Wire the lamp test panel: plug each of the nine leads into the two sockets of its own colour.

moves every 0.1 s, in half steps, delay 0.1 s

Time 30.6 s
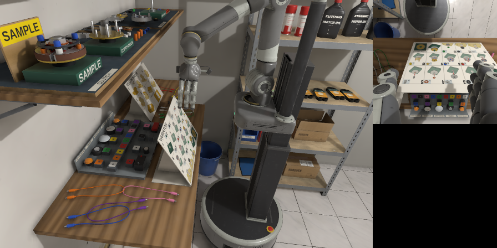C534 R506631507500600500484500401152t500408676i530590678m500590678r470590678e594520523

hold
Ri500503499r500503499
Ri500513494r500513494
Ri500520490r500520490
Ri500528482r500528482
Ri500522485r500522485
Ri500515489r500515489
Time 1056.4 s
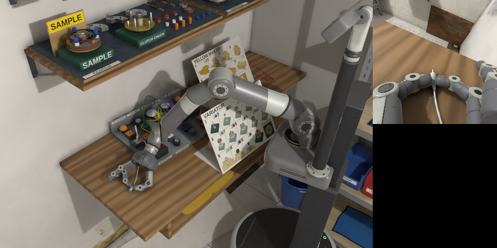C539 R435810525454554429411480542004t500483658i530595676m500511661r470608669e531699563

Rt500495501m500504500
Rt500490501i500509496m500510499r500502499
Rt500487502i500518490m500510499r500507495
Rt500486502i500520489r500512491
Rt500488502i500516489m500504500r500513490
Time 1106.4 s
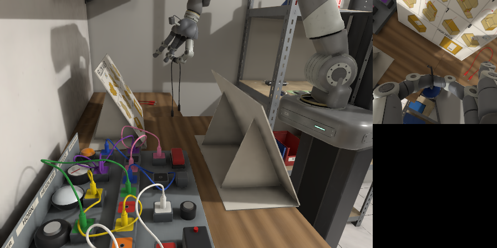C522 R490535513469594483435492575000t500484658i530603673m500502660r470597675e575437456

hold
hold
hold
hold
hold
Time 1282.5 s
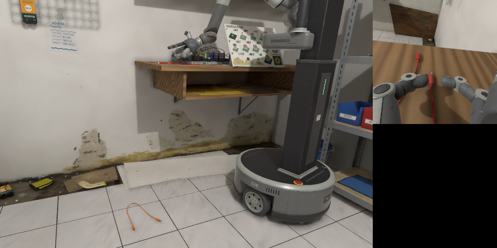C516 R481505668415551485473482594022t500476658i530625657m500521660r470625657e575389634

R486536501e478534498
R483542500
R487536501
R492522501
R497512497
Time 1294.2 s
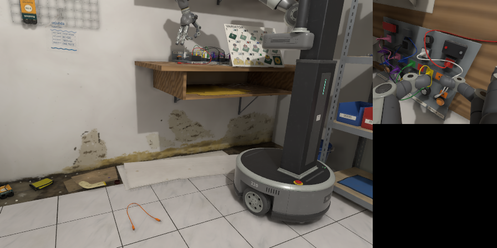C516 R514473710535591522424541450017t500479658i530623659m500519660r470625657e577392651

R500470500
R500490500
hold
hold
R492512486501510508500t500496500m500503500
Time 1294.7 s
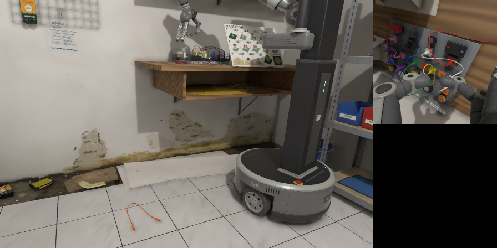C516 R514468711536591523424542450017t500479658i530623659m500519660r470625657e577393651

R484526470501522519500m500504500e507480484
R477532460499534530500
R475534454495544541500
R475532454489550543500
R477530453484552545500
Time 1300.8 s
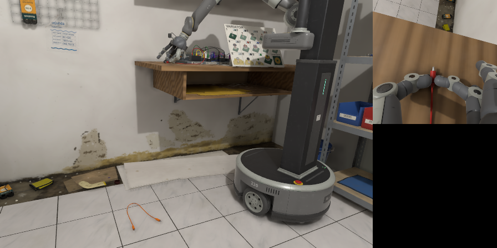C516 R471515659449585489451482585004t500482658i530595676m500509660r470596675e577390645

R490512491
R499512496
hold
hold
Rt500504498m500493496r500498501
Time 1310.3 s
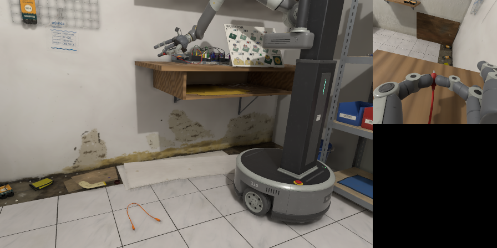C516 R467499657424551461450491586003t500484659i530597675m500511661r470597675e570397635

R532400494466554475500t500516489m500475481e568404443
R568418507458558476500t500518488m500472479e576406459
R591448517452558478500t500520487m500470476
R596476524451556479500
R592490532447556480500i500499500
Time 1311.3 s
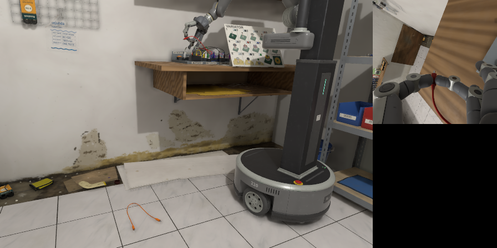C516 R502476672426566486551568553003t500484659i530594676m500511661r470595676e601363626

R533496560453542474500
R527496562455542473500
R522496566458544470500
R516496571459546467500e456534513
R510496580459548462500e441548519
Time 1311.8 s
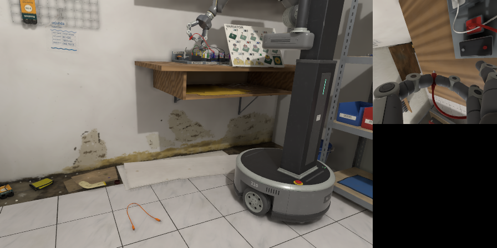C516 R510475689440578484580560496003t500484659i530594676m500511661r470595676e598365631

R506498584463548461500
R502498585470546462500
R504498585475542465500
R506500586478540468500
R516506593481536473500
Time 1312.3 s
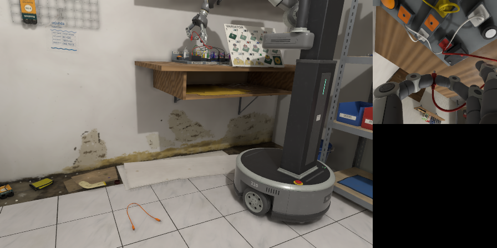C516 R512474715466592479580517442003t500484659i530594676m500511661r470595676e580385645

R534512601483534479500
R558520595485526489500
R583532579484514504500
R588550558484508513500m500471478r500499500
R575572541486508514500t500516490i500497502m500475483r500496502
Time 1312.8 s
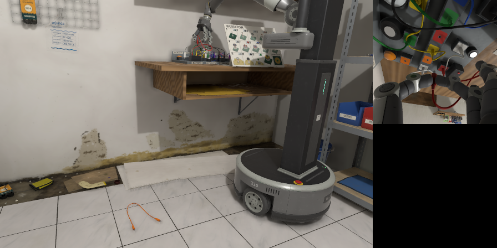C516 R527481737468591472568501426003t500484659i530594676m500511661r470595676e581395664

R546584525490508508500t500513492i500494503m500480487r500493503e505534539
R519578510t500511494i500496502m500483490r500496502e491538521
R503554501t500513492i500499500m500480487r500500499e490526508
R500524500t500512493i500502499m500482489r500503499e494512502
Rt500511493i500503499
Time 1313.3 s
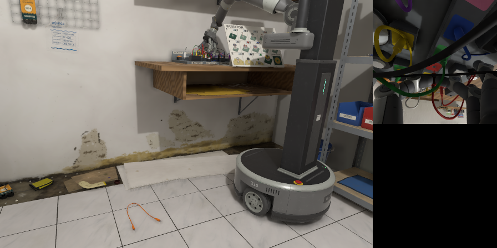C516 R535499741463587467565499424003t500484659i530591678m500511661r470591678e582403674

Ri500503499m500483489r500503499
hold
hold
R500502500497502503500
R497504499496502506500
R500508500
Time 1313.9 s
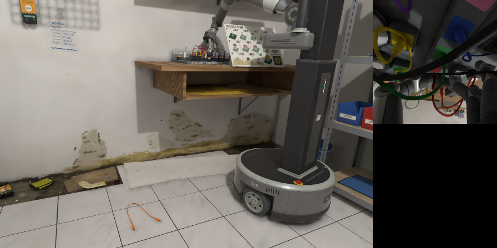C516 R535499741462586467564499423003t500484659i530593677m500511661r470594677e582403674

R500508500
R500506500
hold
hold
hold
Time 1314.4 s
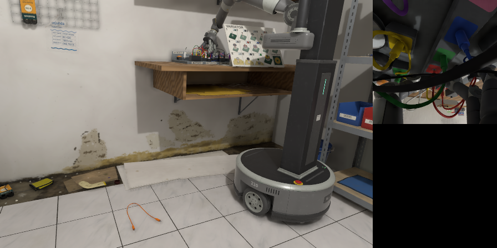C516 R535501741460586467564499423003t500484659i530593677m500511661r470594677e583404675

R500502500
R500504500
R500506500
R502506499
R502504499
Rt500512493i500501499m500481489r500501500
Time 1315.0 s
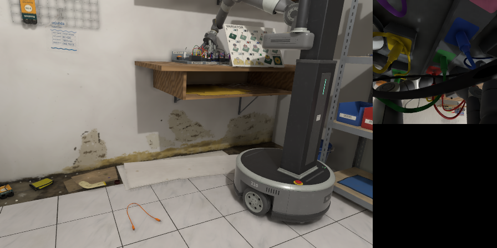C516 R535502741460585467564500423003t500484659i530593677m500511662r470594677e582405675

Rt500514491m500478486
Rt500515490m500476484
Rt500517489m500473481
R500504500t500521485i500501500m500468474
R500506500t500525481m500462467
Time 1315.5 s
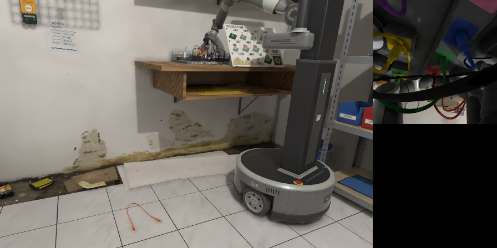C516 R535502741460585467564500423003t500484659i530594676m500511662r470595677e582405675

R500508500t500526481
R500510500
R502512499t500526480
R502514499
R502516499
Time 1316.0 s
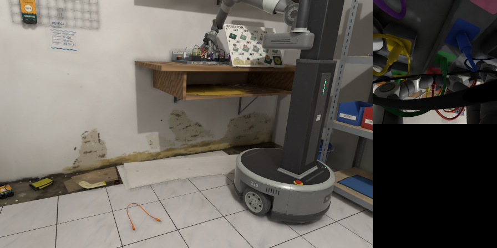C516 R535503741460585467564500423003t500484659i530595676m500511661r470595677e582405676

R502518499
R502520499
R501522497
R501524497
hold
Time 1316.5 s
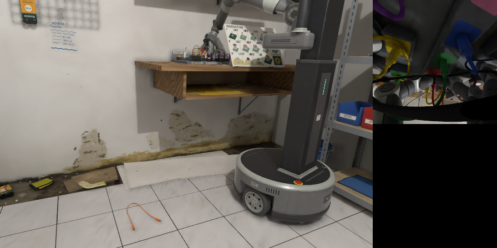C516 R535504741460585467564500423003t500484659i530595676m500511661r470595677e582406676

R500514500
hold
hold
R500508500t500524483i500503499m500464471r500503498
R500504500t500513491i500514493m500479485r500514492
R500502500t500499498i500524486m500500496r500517491
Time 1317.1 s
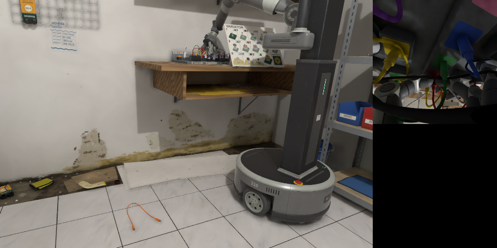C516 R535504741460585466564499423003t500484659i530596676m500511662r470596676e582406676

Rt500494499i500522486m500508498r500522487
R500498500t500494499i500521483m500510499r500518487
R502494499t500494500i500514487
R503488501t500497500i500512488m500504501r500508493
R503480501t500499500i500508493
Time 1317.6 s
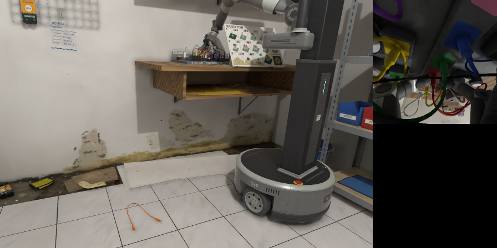C516 R535503741460586467564500423018t500478658i530627654m500520660r470623658e582405676

R503468503m500499500
R503458503i500501500
R503446503t500501500i500496504
R503436503i500495505
R501430502i500496504
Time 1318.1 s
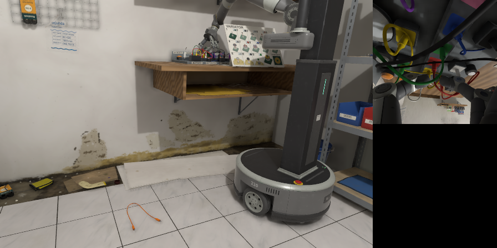C516 R536490742460586467564500423017t500479658i530627655m500519660r470625657e585399674

R503434501i500498502
R503458501
hold
R498500501498500501500
hold
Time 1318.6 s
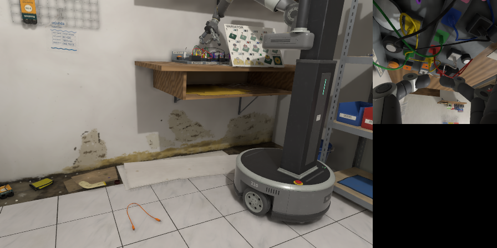C516 R536481742460586467564500423017t500479658i530625656m500519660r470625657e587395673

R499498496t500497500m500502500
R494492481503496497500
R487486462507490491500m500502500
R475488437514478481500t500499500
R464496415524464473500e459484409
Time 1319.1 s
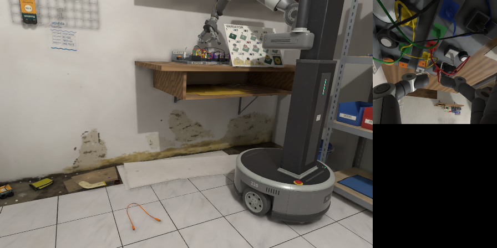C516 R534479736466588468568499427021t500476658i530625656m500521660r470625657e586392669

R458500396532448477500e463476386
R458498383537436485500e480462374
R466494382538430491500e499454369
R471494384537430496500e519448374
R473500384538430498500e546434395
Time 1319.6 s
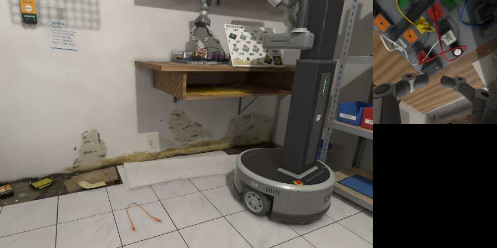C516 R525479707491599489596505474022t500476658i530625656m500521660r470625657e581383638

R477504382538432498500e562432413
R479510383538436498500e557450410
R477520384536438499500
R475532383537438500500
R473538388535440501500
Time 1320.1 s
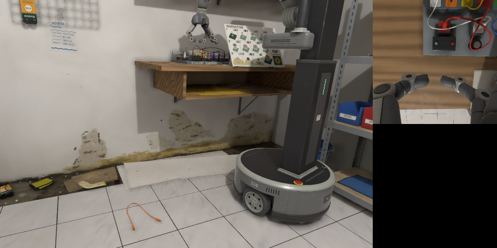C516 R518482675489598519592503539022t500476658i530625656m500521660r470625657e595369612

R471540400529436503500
R467540416524432506500
R473536433516448507500
R481530447509468505500
R490520470503486501500
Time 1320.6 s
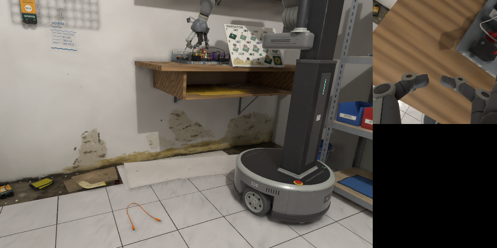C516 R511493652470591530558492581022t500476658i530625656m500521660r470625657e601368598

R496506491500496500500
hold
hold
hold
B500500503
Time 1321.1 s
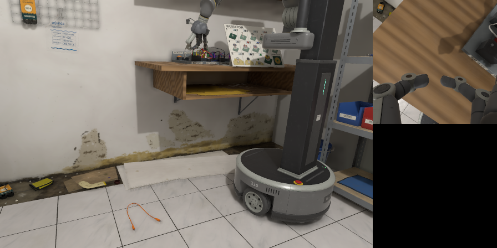C516 R510494649469590529554491584022t500476658i530625656m500521660r470625657e601368597

B500500510
B500500518
B500500526
R501500497 B500500533
B500500540
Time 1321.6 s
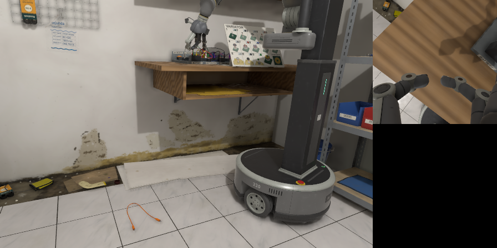C516 R507494637467590527548492588022t500476658i530625656m500521660r470625657e602368592

B500500546
R499500498 B500500552
B500500558
B500500563
B500500567
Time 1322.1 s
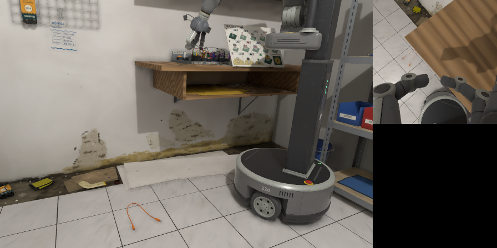C516 R506494603462590519528492596022t500476658i530625656m500521660r470625657e608368579

B500500572
B500500575
B500500578
B500500580
R502500499 B500500581
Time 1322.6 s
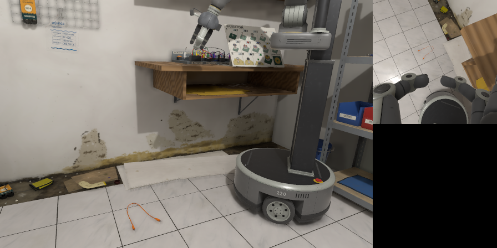C516 R515494557458590507499492600022t500476658i530625656m500521660r470625657e620369564

B500500581
B500500581
B500500581
B500500579
B500500576
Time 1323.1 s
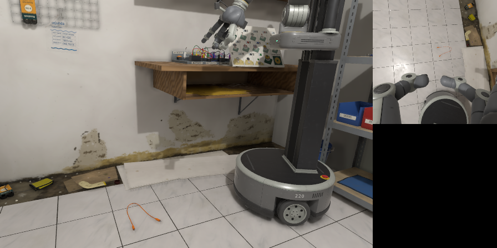C516 R537494518457590495471491595022t500476658i530625656m500521660r470625657e634369554

B500500574
B500500570
B500500565
B500500560
R498500501 B500500555
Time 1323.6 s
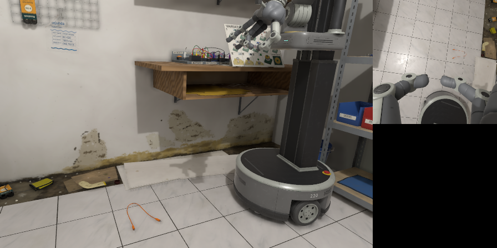C516 R567494487460590484447491584022t500476658i530625656m500521660r470625657e651369548

B500500550
R498498501 B500500543
B500500536
B500500529
R498500501 B500500522
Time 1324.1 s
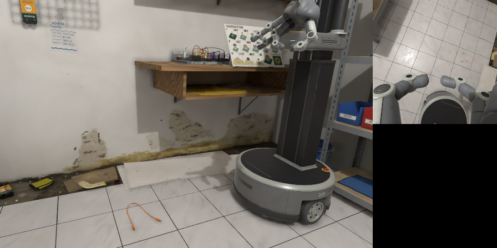C516 R591494471464590477433491573022t500476658i530625656m500521660r470625657e664369547

B500500514
R497500503 B500500507
B503500501
B510500499
B520500499
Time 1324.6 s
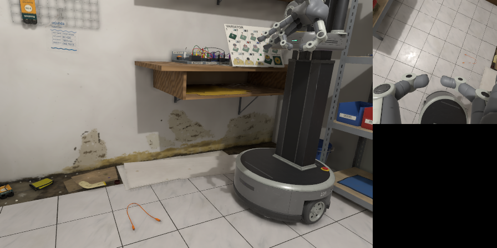C516 R594494470464590476431491571022t500476658i530625656m500521660r470625657e665368547

B529500500
B538500500
B546500500
B552500499
B557500499
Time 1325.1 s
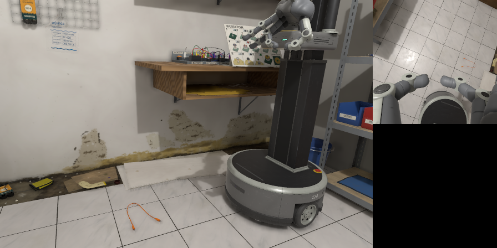C516 R576494461464590476431492571022t500476658i530625656m500521660r470625657e649368539

B562500500
B565500500
B567500500
B568500500
B566500500
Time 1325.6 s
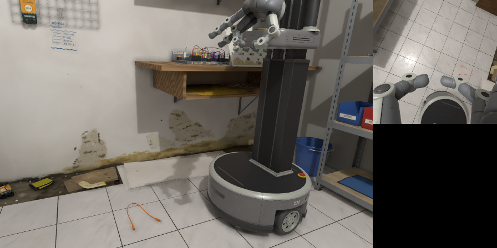C516 R540494443464590476431492571022t500476658i530625656m500521660r470625657e611368520

B563500500
B560500500
B555500500
R500500500 B549500500
B542500500
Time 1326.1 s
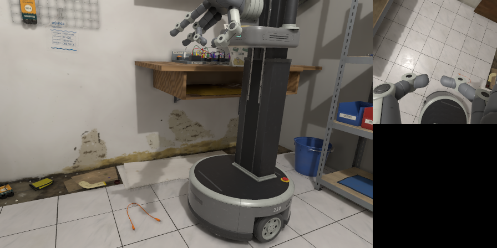C516 R513494430465590476431492571022t500476658i530625656m500521660r470625657e587368508

B534500500
B525500500
B516500500
hold
B501500496
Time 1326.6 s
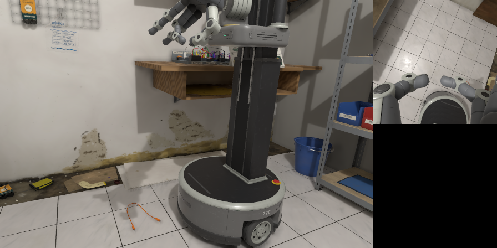C516 R500494424465590476431492571022t500476658i530625656m500521660r470625657e571368501

B499500489
B500500479
R496500501 B500500470
B500500462
R498500501 B500500454
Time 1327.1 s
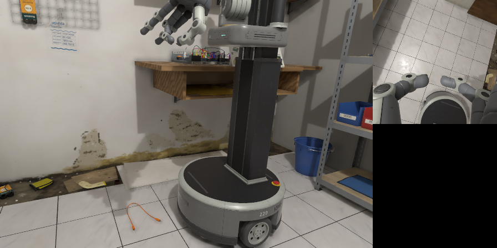C516 R488494431462590480437491578022t500476658i530625656m500521660r470625657e565368501

B500500447
R498500501 B500500441
B500500436
R499500503 B500500431
B500500426
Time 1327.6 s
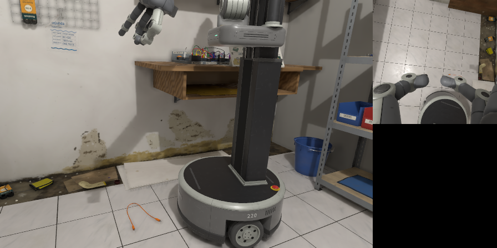C516 R458494454459590489457492590022t500476658i530625656m500521660r470625657e550368504

R498500501500502500500 B500500423
B500500422
B500500421
B500500420
B500500421
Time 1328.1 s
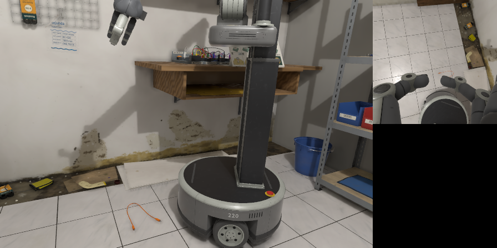C516 R429494493457590502487491599022t500476658i530625656m500521660r470625657e532369513

B500500423
B500500425
B500500430
B500500435
B500500441
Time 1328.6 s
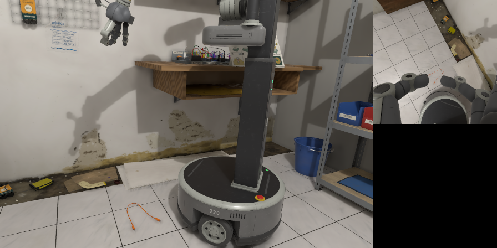C516 R415494532459590513513492599022t500476658i530625656m500521660r470625657e521369523

R502500499 B500500446
B500500454
B500500461
R501498497 B500500470
B500500478
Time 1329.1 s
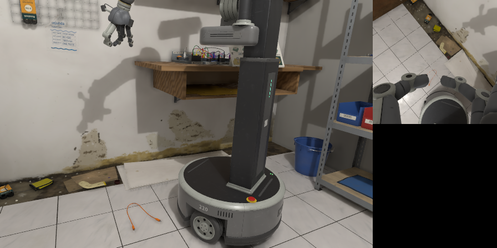C516 R412494562462590520531492595022t500476658i530625656m500521660r470625657e513369535

B500500487
R499500498500498500500
hold
hold
hold
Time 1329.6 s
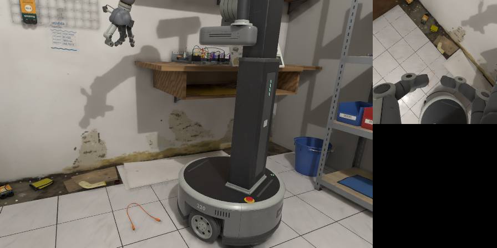C516 R411494565463590521533492594022t500476658i530625656m500521660r470625657e512368536

hold
R500502500
R500506500e500506500
R500514500e501514502
R500520500e501522502
R501526502e502528499
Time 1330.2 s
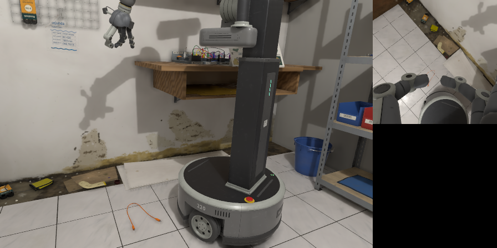C516 R411497565463590521533492594022t500476658i530625656m500521660r470625657e512370536

R501532502e502534499
R500540500e500540500
R500544500e498542501
R500550500e495544498
R500546500e495542498
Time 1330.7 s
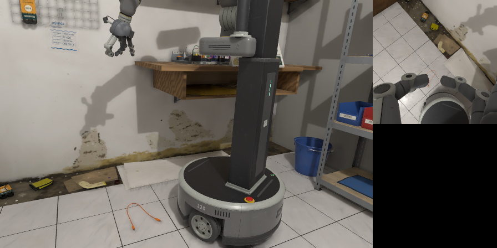C516 R411508565463590521533492594022t500476658i530625656m500521660r470625657e512380536

R500540500e500538500
R501540502e500540500
R501540502e500540500
R500538500e503538501
R500536500e503538501
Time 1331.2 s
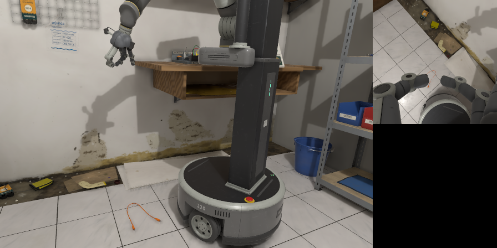C516 R411521565463590521533492594022t500476658i530625656m500521660r470625657e511394536

R500540500e500540500
R500540500e500540500
R500540500e500540500
R501538502e500540500
R501542502e500540500
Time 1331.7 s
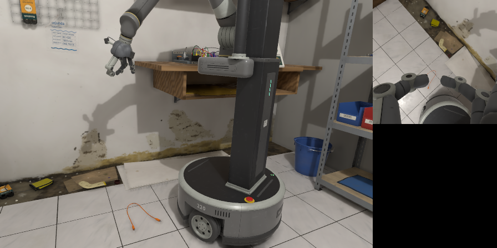C516 R411532565463590521533492594022t500476658i530625656m500521660r470625657e511405536

R500540500e500540500
R500538500e502540499
R500540500e500542500
R500542500e500542500
R500542500e500542500
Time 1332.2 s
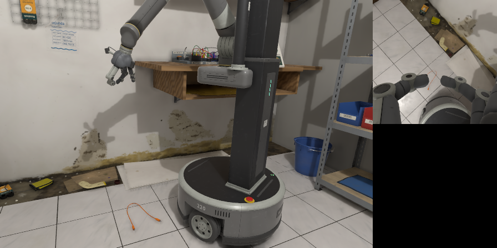C516 R411543565463590521533492594022t500476658i530625656m500521660r470625657e511417536

R502540499e502540499
R502538499e502540499
R500540500e500540500
R500540500e500540500
R501540502e500540500
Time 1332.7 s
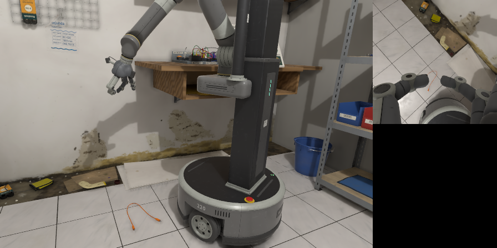C516 R411554565463590521533492594022t500476658i530625656m500521660r470625657e511426536

R501540502e500540500
R500540500e498540501
R500538500e501538502
R500538500e500540500
R500540500e500540500
